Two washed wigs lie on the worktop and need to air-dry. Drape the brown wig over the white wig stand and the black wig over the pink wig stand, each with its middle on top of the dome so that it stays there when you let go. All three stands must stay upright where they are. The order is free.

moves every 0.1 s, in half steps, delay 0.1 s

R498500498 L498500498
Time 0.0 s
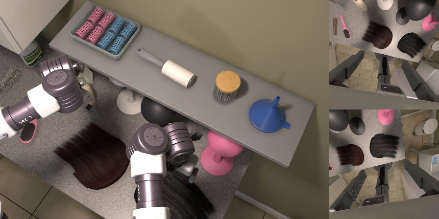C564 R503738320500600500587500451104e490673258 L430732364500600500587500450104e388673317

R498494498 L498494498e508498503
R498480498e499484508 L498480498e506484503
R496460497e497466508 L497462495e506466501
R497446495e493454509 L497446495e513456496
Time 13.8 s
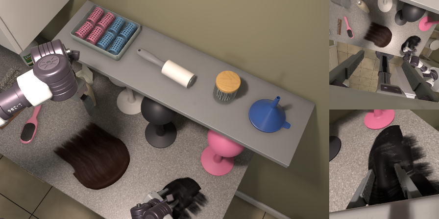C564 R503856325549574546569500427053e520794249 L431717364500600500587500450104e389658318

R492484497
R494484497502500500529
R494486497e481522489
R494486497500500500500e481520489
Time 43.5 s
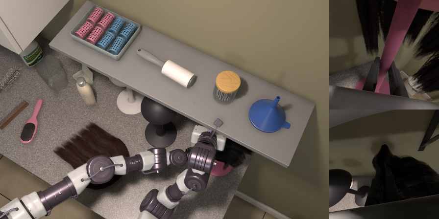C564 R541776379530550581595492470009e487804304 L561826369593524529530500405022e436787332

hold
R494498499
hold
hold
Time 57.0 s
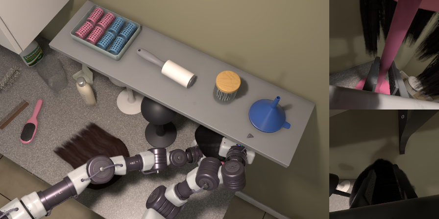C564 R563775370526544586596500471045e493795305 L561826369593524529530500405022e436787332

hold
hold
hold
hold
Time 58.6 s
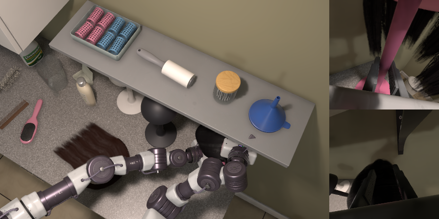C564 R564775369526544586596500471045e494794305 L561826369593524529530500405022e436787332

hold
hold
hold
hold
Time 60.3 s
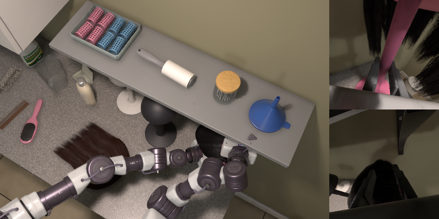C564 R564774369526544586596500471045e494794305 L561826369593524529530500405022e436787332

R486464463513502496500
R477462452517500495500
R460468443521498493500
R441474436526498492500
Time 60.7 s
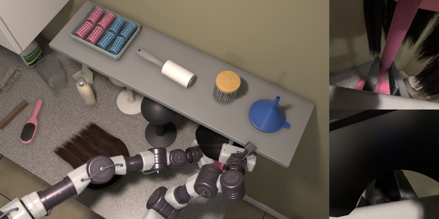C564 R562768362528536589595500470045e493796304 L561826369593524529530500405022e436787333

R426480432528498492500
R418480428530498491500e436536508
R416480428530496491500e445532503
R416480428528496490500e463540492
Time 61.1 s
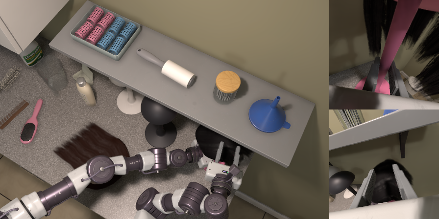C564 R550765351528520594596500471045e483804305 L561826369593524529530500405022e436787332

R416482426528496492500e483550479
R420482429528496492500e497556469
R445486453519496495500e501536478
R471492479e499514492
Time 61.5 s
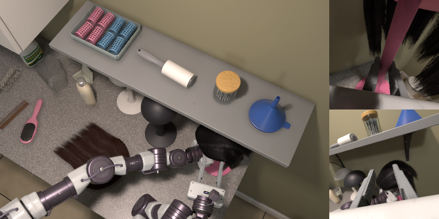C564 R536762337527501596596500473045e479814301 L561826369593524529530500405022e436787332

Re500498502
hold
hold
R496496497
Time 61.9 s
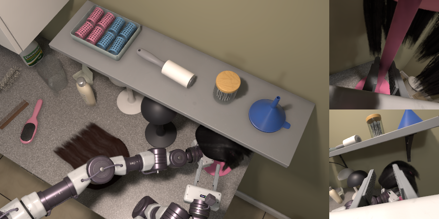C564 R533762335526497597597500474045e479816300 L561826369593524529530500405022e436787332

hold
L494496497500500500538
hold
hold
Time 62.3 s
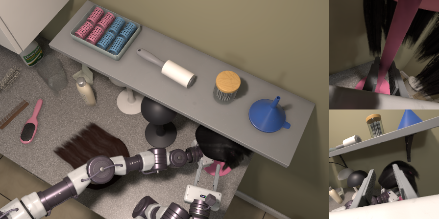C564 R533762335526497597597500474045e479816300 L561826369593524529530500405024e436787332

hold
hold
hold
hold
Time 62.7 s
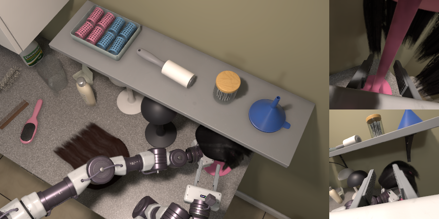C564 R533762335526497597597500474045e479816300 L561826369593524529530500405057e436787332

hold
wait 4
L490498496
L471498491
L446496483
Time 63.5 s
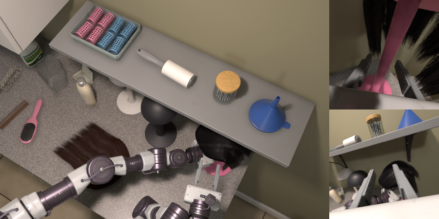C564 R533762335526497597597500474045e479816300 L561826369593524529530500405060e436787332

L424496480
L417494475
L415496474e436472559
L417496473500500500503
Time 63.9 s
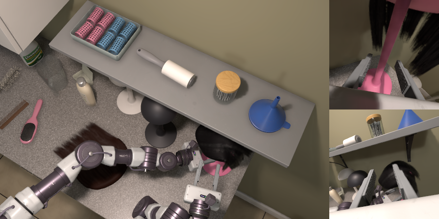C564 R532762335526497597597500474045e479816300 L549826365593524529530500405060e424782346

L413502476500498502500
L402506481497496506509
L388512489494492509500e428478543
L377514495492488513508e427476541
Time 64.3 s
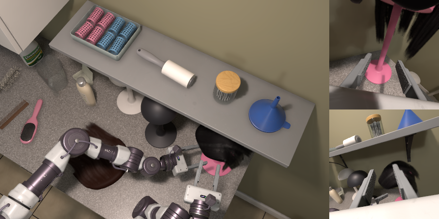C564 R533762335526497597597500474045e479815300 L533827361592526530531500405068e411777356

L371520496491484517500e423478537
L371520496489484517507e422482532
L369520496489484517500e421484528
L367520497489484517507e421480524
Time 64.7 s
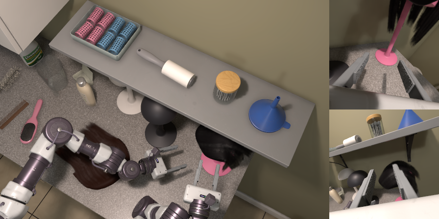C564 R532762335526497597597500474045e480816300 L513829360587535536539498408077e397773363

L365522497491484519500e424480518
L367522495491484519507e431478513
L367522495491482519500e440476509
L367522495491482519507e449470504
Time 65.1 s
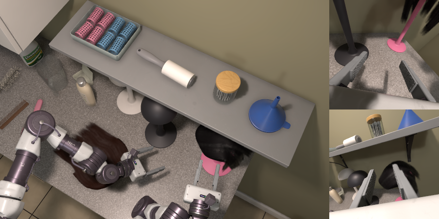C564 R532761335526497597597500474045e479815300 L485834359577548542549497413091e382769367

L367522497491482519500e461458504
L367522497491482519507e474448498
L369524496489482519500e485444496
L375528497489484519500e492446497
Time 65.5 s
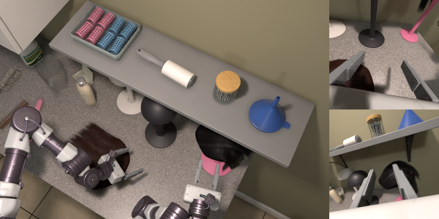C564 R532761335526497597597500474045e479815300 L460838358567558546558498419103e373762368

L387538498489484519500e494464497
L405548499489484517500e494490501
L421558498490484515500e489518504
L432564497490486515500e479538507
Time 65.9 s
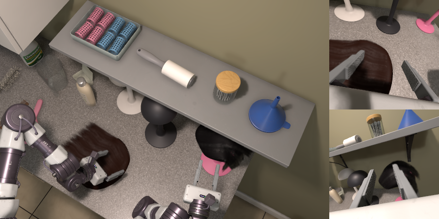C564 R532761335526497597597500474045e480816300 L441843358557567548565499424104e370756367

L450552498492490511500
L472528498
hold
hold
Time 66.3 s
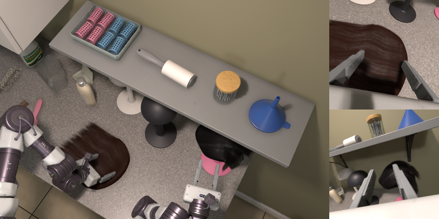C564 R532761335526497597597500474045e479815300 L429854358547574548571500430104e366763368

hold
hold
hold
L501496496
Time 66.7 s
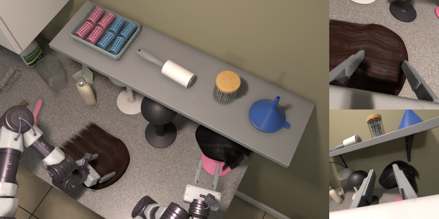C564 R532761335526497597597500474045e479815300 L429854358547574548571500430104e366763368

hold
hold
L501498496500498500500
hold
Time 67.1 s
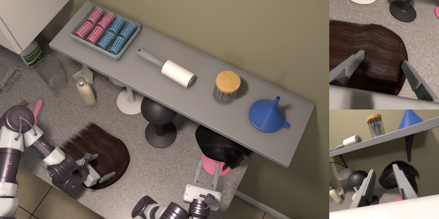C564 R532761335526497597597500474045e479815300 L429854358547574548571500430104e367762368

hold
hold
L501502496
L501506496
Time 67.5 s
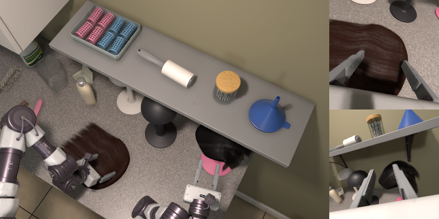C564 R532761335526497597597500474045e479815300 L429854358547574548572500430104e368761368

L501510496
L501510496
L499512496
L501510496
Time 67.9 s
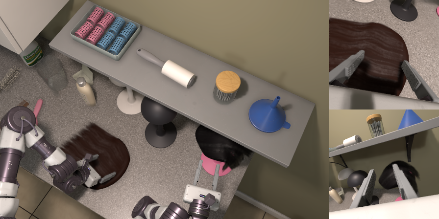C564 R532761335526497597597500474045e479815300 L429856358547574548572500430104e367764368

L501510496
L501510496
L501510496
L501510496
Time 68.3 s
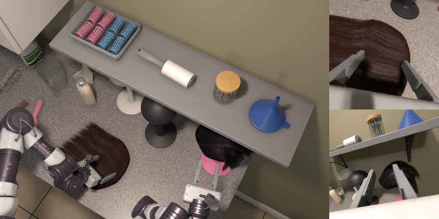C564 R532761335526497597597500474045e479815300 L429858357547574548572500430104e363769368

L501510496
L501512496
L500512498
L500498498500500500500
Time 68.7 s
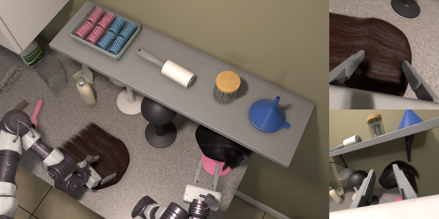C564 R532761335526497597597500474045e479815300 L429860358547574548572500430103e360773368

hold
L501496496
hold
hold
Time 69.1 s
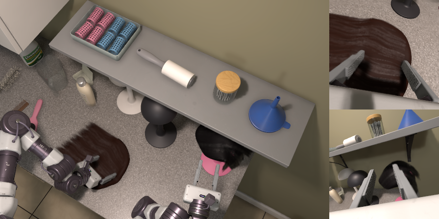C564 R532761335526497597597500474045e479815300 L429860358547573549572500430103e359773368

hold
L501506496498500502488
L502510498498500502490
L504510499500500502490
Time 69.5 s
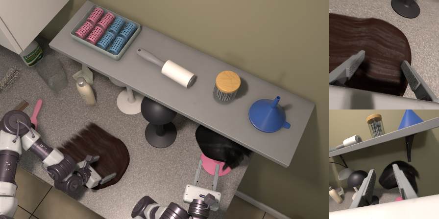C564 R532761335526497597597500474045e479815300 L429860358547574548572500430097e360773368

L502508500500500500490
L504508501500502500490
L502510500498500502490
L504510501
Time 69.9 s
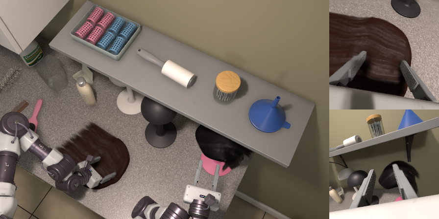C564 R532761335526497597597500474045e479815300 L430861358547574549572500430093e357775368

L504510501
L504512503500500502490
L502512500500500502490
L500512500500500502490
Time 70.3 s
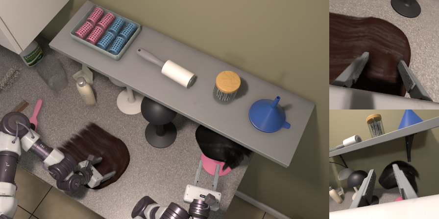C564 R532762335526497597597500474045e479815300 L431862359547574549572500430078e358775368

L502512500498500502490
L502512500498500502490
L502512500498500502490
L500510498500502502490
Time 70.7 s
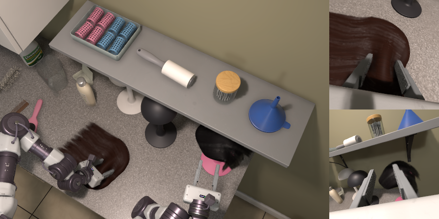C564 R532761335526497597597500474045e479815300 L431862359547574549572500431058e357777367

L498510498500502502490
L498510498498500502490
L498508498498500502490
L499506496498500502490
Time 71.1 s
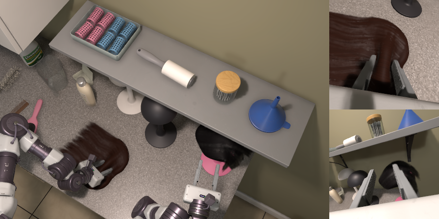C564 R532761335526497597597500474045e479815300 L431863359547574549572500430042e356778367

L499506496500500502490
L499506496500500502490
L499506496500500502490
L499506496498502502490
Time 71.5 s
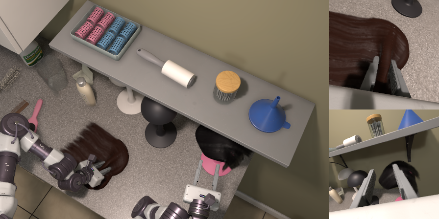C564 R532761335526497597597500474045e479815300 L431863360547574549572500431027e357778367

L501506496498502502490
L499506496498500502490
L501504496500500500490
L501506494500500502490
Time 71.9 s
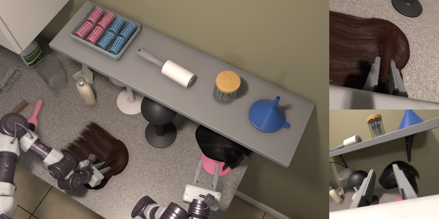C564 R532761335526497597597500474045e479815300 L431863360547574548572500430020e356778367

L501506496500500502490
hold
hold
R470532508491508503500e481554467 L501482496
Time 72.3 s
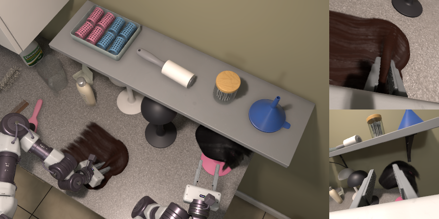C564 R532761335526497597597500474045e479815300 L431863360547574549572500431019e357777367

R441564517485516508503e469604428 L501460496
R426580521482520509500e454622406 L498444502500502500500
R433568514487518508500 L495442507
R437556512487514506500 L494442511502500498500
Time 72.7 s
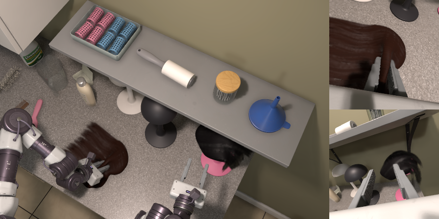C564 R523773338535508593593501464048e475830289 L431856360547574548572500430019e362769368

R444548511489512504500e476564421 L496444515
R449542512491510505500e494548434 L495446521504500499500
R454540511493508505500e502530452 L496446526505500497500
R454540511493508505500e510514473 L494446523505500497500
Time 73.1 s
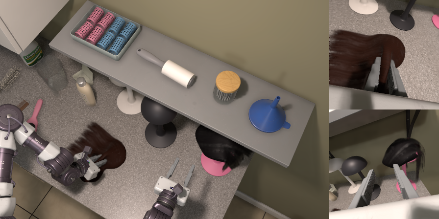C564 R514781341542515589590501457048e471844274 L430847363548573549572500430019e360758367

R447548514491508505500e522502487 L491438529505500497500
R441558517487510506500e524494502 L490428535507500495500
R438562521487508506503e529488509 L490418541507500495500
R432564532487504506500e522488512 L485412546511500498500
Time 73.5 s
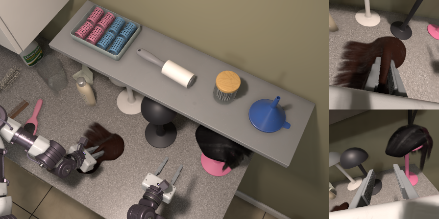C564 R503791344548523585587501450048e474845271 L428834370550570551572500430019e350751365

R424566543487496506500 L482404552512500502500
R420562556491484505500 L479404555517498505500
R421554566495474503500e564476508 L477408557519498509500
R429544568498470502500e608456507 L478420551519496511500
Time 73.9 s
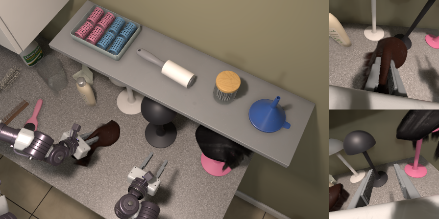C564 R491802351546529584588500452051e478843273 L425819379550567556572505430019e339742360

R438534561500470500500e633426517 L483432544517496511500
R445528554500470500503e647386533 L486440536515498508500
R460520538500476500500 L488456526513498506500
R474514522498484502500 L490470515
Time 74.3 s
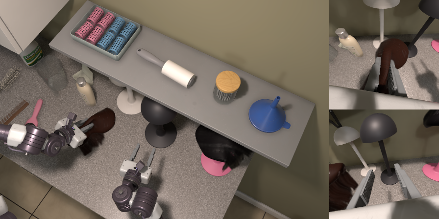C564 R477810365528528592596500471054e500830276 L421805389544563564572518433018e335735356

R484508512498490502500 L493482507506498503500
R466498513500488502500e555374549 L495482505506500503500
R458496512502486502500e553318563 L497484506
R485504508500492500500e547276560 L497482508504500503500
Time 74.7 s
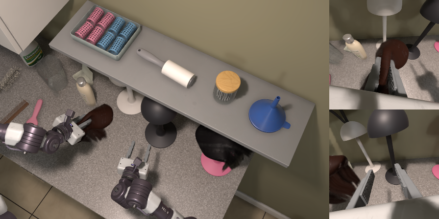C564 R472812368522529593597501477054e513811283 L420802391543562566572521434018e334733354

R501514504496496499500e521280544 L495484507504498503500
R495512503496496501500e492296537 L497482506
R493508503496494501500e469308532 L497484504506500503500
R502504502498496500500e456340521 L497482504506500503500
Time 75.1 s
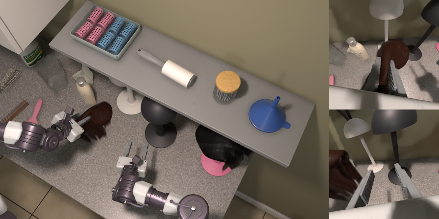C564 R469814371517528594598501482054e517772293 L419799393542561567572523435018e334732354

R501504504498496498500e451374513 L495484505
R493506505498494500500e454408511 L497482506504498503500
R484508512498490500500 L496480510506498503500
R475512520500486500500 L494470515508500503500e497488491
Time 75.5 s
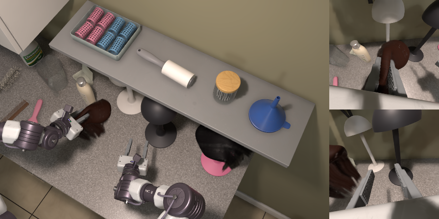C564 R469815373514529595599501485054e509748297 L418796395540560569572526435018e333731353

R465514531500482500500e414442529 L488460522511500506500e491488491
R458516536500480500500e467498519 L484452526511498506500
R457518544502478500500e515546510 L483446530513498508500
R454524560502474500500e524574512 L486432540517498511500
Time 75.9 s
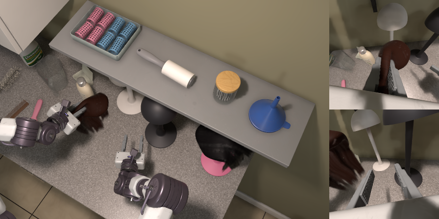C564 R462818380504529596600500496054e497737301 L415789400538557573571532438018e332729351

R454526576504476501500e524588514 L485430542519498511500
R458522587504480501500e527600510 L489452529
R470518590504490501500e519608509 L493480509506498503500
R485510597506496501500e513608508
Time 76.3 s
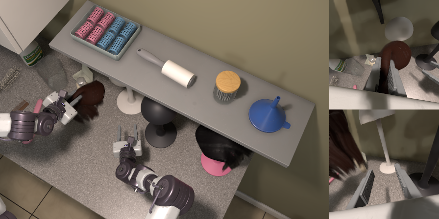C564 R454823395490527596599499510054e501752303 L413779407535553578570541441017e330727349

R497508599506504503500e492606513
R508506601506508503500e475598514
R508506601504508503500
R508506601504508501500
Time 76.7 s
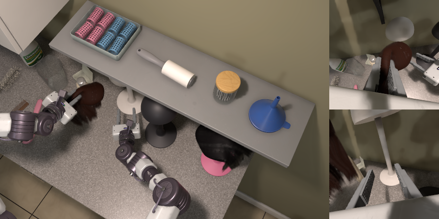C564 R453824412491523597600499509054e500771305 L413779407534552578570542442017e330726349

R507504586504508503500
R505504547
R506502513502504502500
R507500495
